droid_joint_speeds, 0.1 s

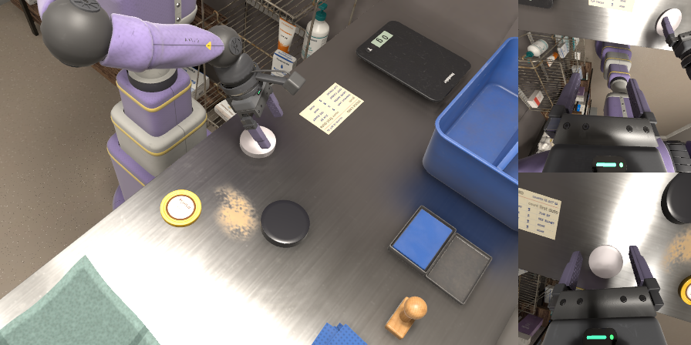R joints 104 33 -121 115 52 -50 -104, 400 -45 66, 49 21 -85, 40 -92 0, 68. L joints 121 46 -91 106 114 -102 62, 324 139 255, 0 0 -100, 0 -100 0, 68. Torso joints 410. Camera 695 -485 699, -32 46 -83, 75 66 8

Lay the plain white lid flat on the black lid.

[0.01, 0.02, 0.00, 0.03, 0.00, -0.01, 0.01, 0.00, 0.00, 0.00, 0.00, 0.00, 0.00, 0.00, 0.00, 0.00, 0.000]
